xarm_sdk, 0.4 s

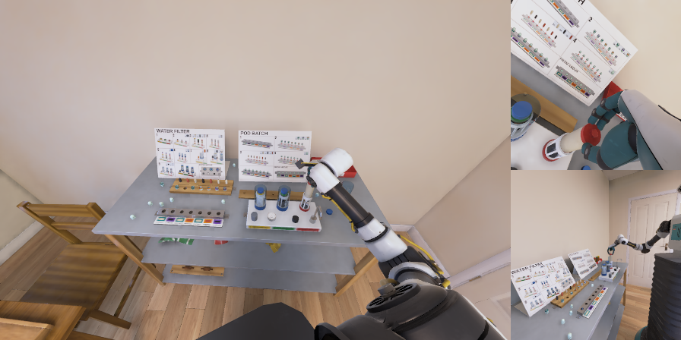R 464 -458 221, 4 -5 -100, 90 -43 6, 26, tips 16 26 124, 24 67 125, 6 67 126, -10 43 56, -22 42 51. Base. Head -22 40. Camera 70 -38 723, 71 -29 -64, -38 -93 0
arm.set_servo_cartesian([463.8, -457.8, 220.7, 176.6, 1.8, 64.1])
arm.set_gripper_position(233)
arm.move_thumb(16.0, 25.9, 124.4)
arm.move_index(23.7, 67.5, 125.3)
arm.move_middle(6.1, 67.0, 125.6)
arm.move_ring(-10.5, 43.1, 56.0)
arm.move_little(-22.1, 41.7, 50.6)
base.move(0.0, 0.0, 0.0)
head.move(-22.1, 40.0)

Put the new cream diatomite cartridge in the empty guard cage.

arm.set_servo_cartesian([469.0, -459.3, 212.8, 179.1, 1.4, 64.2])
arm.set_gripper_position(104)
arm.move_thumb(17.7, 44.0, 119.3)
arm.move_index(22.2, 58.1, 122.9)
arm.move_middle(6.8, 58.8, 122.9)
arm.move_ring(-10.2, 43.0, 55.8)
arm.move_little(-21.6, 41.5, 50.9)
head.move(-22.2, 40.0)
